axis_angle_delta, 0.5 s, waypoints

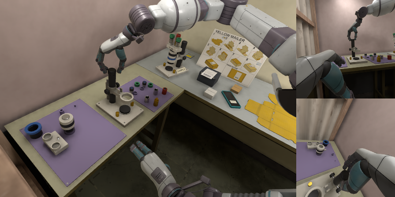R 769 -200 216, -1 -1 -100, 92 40 -1, 42, tips 21 27 153, 34 89 155, 9 89 154. L 458 18 32, 32 -60 -73, -89 9 -46, 119, tips 21 14 152, 30 -130 154, 6 -130 154. Base. Camera 403 366 636, 22 -72 -65, -91 -39 13

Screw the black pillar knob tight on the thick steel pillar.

right position: 0.1 0.0 -0.1; rotation: 0.03 0.01 1.00 38.6; gripper: 4.1; thumb: 0.0 0.0 0.0; index: 0.0 0.0 0.0; middle: 0.0 0.0 0.0
left position: 0.1 0.1 -0.1; rotation: 0.82 0.56 0.13 0.1; thumb: 0.0 0.0 0.0; index: 0.0 0.0 0.0; middle: 0.0 0.0 0.0
base: 0.0 0.0 0.0
